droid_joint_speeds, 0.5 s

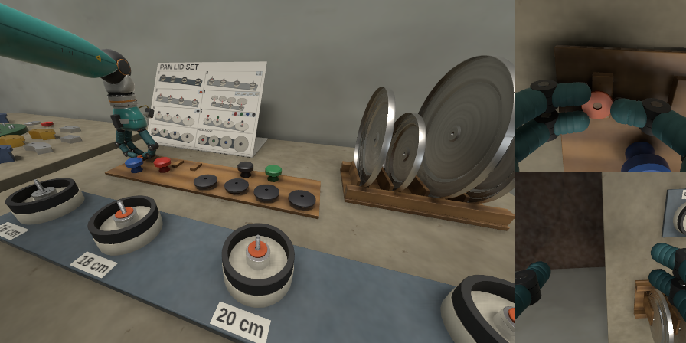R joints 99 114 -62 116 118 -105 -61, 308 -422 338, 0 1 -100, -1 100 1, 80, tips 0 -49 145, 12 48 147, -12 48 147. L joints 74 62 -73 44 -84 74 -94, 562 506 6, 1 1 -100, 0 -100 -1, 14, tips 0 16 129, 12 -15 130, -12 -15 130. Torso joints 468. Base. Head 18 29. Camera 194 28 236, 83 27 -48, 31 -95 0

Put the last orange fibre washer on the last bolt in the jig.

[0.00, 0.00, 0.00, 0.00, 0.00, 0.00, 0.00, 0.36, 0.000, 0.000, 0.000, 0.000, 0.000, 0.000, 0.000, 0.000, 0.000, 0.03, 0.04, 0.00, 0.06, 0.00, 0.04, 0.03, 1.00, 0.000, -0.003, -0.001, 0.000, 0.000, 0.000, 0.000, 0.000, 0.000, 0.000, 0.000, 0.000, 0.000, 0.00, 0.00]
